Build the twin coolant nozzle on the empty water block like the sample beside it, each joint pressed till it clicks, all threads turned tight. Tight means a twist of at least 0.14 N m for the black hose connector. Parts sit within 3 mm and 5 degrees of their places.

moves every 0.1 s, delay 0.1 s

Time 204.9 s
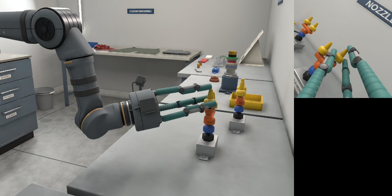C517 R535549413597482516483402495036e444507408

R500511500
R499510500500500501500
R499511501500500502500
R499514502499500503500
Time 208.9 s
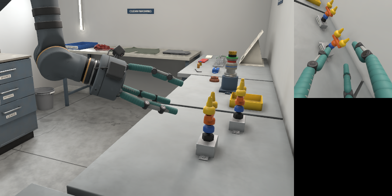C517 R512548409593533515533406504070e430466404

hold
hold
hold
hold
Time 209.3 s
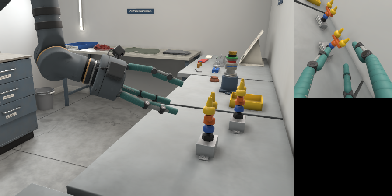C517 R512548409593533515533406504070e430466404

done
